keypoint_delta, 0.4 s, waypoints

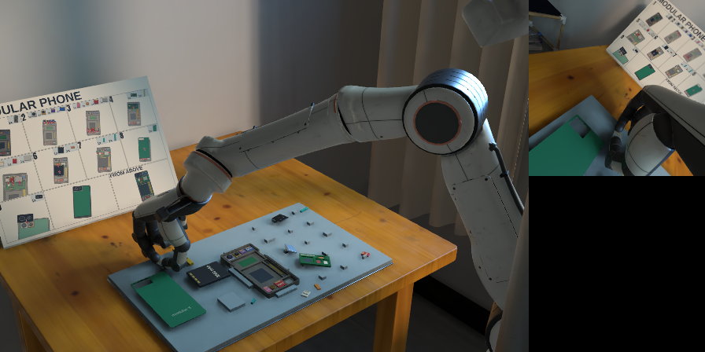R -204 749 1085, 0 100 1, -77 0 64, 2, tips 25 49 154, 25 82 157, 9 61 96, -14 58 85, -30 57 77. Camera 1511, 0 45 89, 100 0 0

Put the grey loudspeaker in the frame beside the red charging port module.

R510480495497500503503500497t501506497i501495497m500501494r500501495l500502496
